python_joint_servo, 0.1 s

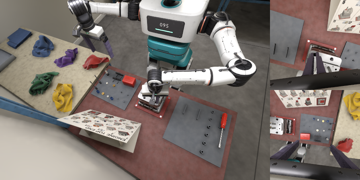R joints 115 59 -82 108 -67 113 -126, 383 -286 358, 0 0 -100, 0 -100 0, 128. L joints 95 26 -95 95 95 -87 -87, 465 88 166, 0 0 -100, 42 -91 0, 9. Torso joints 379. Base. Camera 724 209 866, -35 -34 -88, -47 87 -15
right.servo_j([2.005, 1.030, -1.430, 1.882, -1.175, 1.975, -2.191])
right.gripper.move(0.128)
left.servo_j([1.666, 0.457, -1.663, 1.656, 1.654, -1.513, -1.518])
left.gripper.move(0.009)
torso.move(0.379)
base.move(0.000, 0.000, 0.000)

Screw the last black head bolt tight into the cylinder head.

left.servo_j([1.667, 0.457, -1.664, 1.655, 1.653, -1.516, -1.512])
left.gripper.move(0.024)
